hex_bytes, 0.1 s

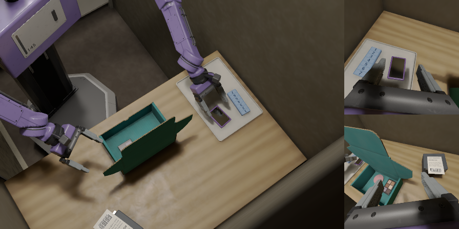R -211 1288 337, 74 61 -28, -35 0 -94, 94. L 219 1441 572, 51 65 -57, -74 0 -67, 77. Base. Camera 1527, 3 94 35, 100 -4 0

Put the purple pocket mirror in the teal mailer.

8008008008008008000007F77F28098008008002D2800800800
